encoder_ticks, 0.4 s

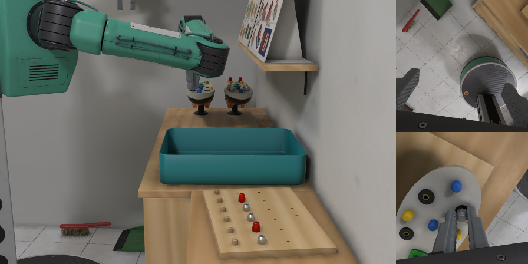R joints 76 27 -73 98 -102 102 155, 587 -86 164, 0 0 -100, -100 -5 0, 15. L joints 143 53 -125 94 120 -98 33, 552 373 437, 0 0 -100, 0 -100 0, 110. Torso joints 607. Base. Camera -349 -1546 431, 53 81 -24, 84 -55 0
2908,2354,1221,3158,888,3209,3810,15,3675,2649,627,3113,3412,930,2429,110,607,0,0,2048

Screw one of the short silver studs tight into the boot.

2907,2353,1222,3157,891,3210,3811,25,3675,2649,627,3113,3412,930,2429,110,607,0,0,2048
